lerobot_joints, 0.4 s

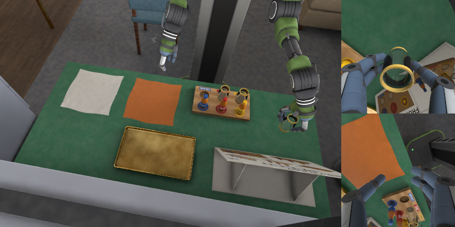R joints -4 -34 123 -18 -53 -151, 311 -233 151, -1 1 -100, -94 33 1, 50, tips 0 -34 145, 12 33 146, -12 33 147. L joints 9 2 90 -23 -59 -142, 526 326 130, 0 0 -100, 76 65 0, 46, tips 0 32 145, 12 -32 146, -12 -30 147. Torso joints 828. Base. Camera 1058 -109 979, -50 -7 -86, -17 99 2
{"right_j1.pos": -3.6, "right_j2.pos": -33.8, "right_j3.pos": 123.0, "right_j4.pos": -17.8, "right_j5.pos": -53.1, "right_j6.pos": -150.9, "right_grip.pos": 39, "right_thumb_x.pos": 0.0, "right_thumb_y.pos": -34.0, "right_thumb_z.pos": 145.4, "right_index_x.pos": 11.5, "right_index_y.pos": 32.9, "right_index_z.pos": 146.3, "right_middle_x.pos": -11.5, "right_middle_y.pos": 32.9, "right_middle_z.pos": 146.6, "left_j1.pos": 8.7, "left_j2.pos": 2.2, "left_j3.pos": 90.2, "left_j4.pos": -23.4, "left_j5.pos": -59.0, "left_j6.pos": -141.7, "left_grip.pos": 36, "left_thumb_x.pos": 0.0, "left_thumb_y.pos": 32.3, "left_thumb_z.pos": 144.9, "left_index_x.pos": 11.5, "left_index_y.pos": -31.6, "left_index_z.pos": 146.5, "left_middle_x.pos": -11.5, "left_middle_y.pos": -29.8, "left_middle_z.pos": 146.7, "t1.pos": 828.2, "forward.pos": 0.0, "left.pos": 0.0, "turn_left.pos": 0.0}

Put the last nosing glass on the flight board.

{"right_j1.pos": -3.5, "right_j2.pos": -33.7, "right_j3.pos": 123.0, "right_j4.pos": -17.8, "right_j5.pos": -53.1, "right_j6.pos": -151.0, "right_grip.pos": 39, "right_thumb_x.pos": 0.0, "right_thumb_y.pos": -33.8, "right_thumb_z.pos": 145.0, "right_index_x.pos": 11.5, "right_index_y.pos": 32.6, "right_index_z.pos": 146.2, "right_middle_x.pos": -11.5, "right_middle_y.pos": 33.5, "right_middle_z.pos": 146.6, "left_j1.pos": -6.0, "left_j2.pos": -4.0, "left_j3.pos": 103.6, "left_j4.pos": -29.6, "left_j5.pos": -72.9, "left_j6.pos": -129.8, "left_grip.pos": 25, "left_thumb_x.pos": 0.0, "left_thumb_y.pos": 16.2, "left_thumb_z.pos": 140.9, "left_index_x.pos": 11.5, "left_index_y.pos": -16.9, "left_index_z.pos": 143.5, "left_middle_x.pos": -11.5, "left_middle_y.pos": -16.5, "left_middle_z.pos": 143.7, "t1.pos": 828.2, "forward.pos": 0.0, "left.pos": 0.2, "turn_left.pos": 0.0}
